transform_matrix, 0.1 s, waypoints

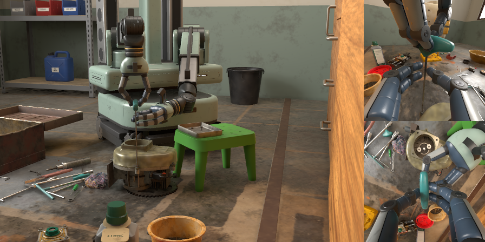R 632 -361 340, 0 0 -100, 33 94 0, 10, tips 0 -14 145, 12 14 147, -12 13 146. L 632 -353 277, 34 -93 -11, -94 -34 0, 7, tips 0 13 145, 12 -11 146, -12 -11 147. Camera 1989 -900 585, -87 45 -21, 46 89 0
right matrix: -0.944 0.330 0.000 0.632 0.330 0.944 0.004 -0.361 0.001 0.004 -1.000 0.340; gripper: 0.010; thumb: 0.000 -0.014 0.145; index: 0.012 0.014 0.147; middle: -0.012 0.013 0.146
left matrix: 0.036 -0.940 0.341 0.632 -0.100 -0.342 -0.934 -0.353 0.994 -0.001 -0.106 0.277; gripper: 0.007; thumb: 0.000 0.013 0.145; index: 0.012 -0.011 0.146; middle: -0.012 -0.011 0.147

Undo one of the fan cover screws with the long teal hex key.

right matrix: -0.942 -0.335 0.001 0.633 -0.335 0.942 0.002 -0.361 -0.001 0.002 -1.000 0.340; gripper: 0.000; thumb: 0.000 0.006 0.135; index: 0.012 -0.003 0.140; middle: -0.012 -0.003 0.139
left matrix: 0.036 -0.940 0.341 0.632 -0.100 -0.343 -0.934 -0.352 0.994 -0.001 -0.106 0.276; thumb: 0.000 0.013 0.146; index: 0.012 -0.011 0.147
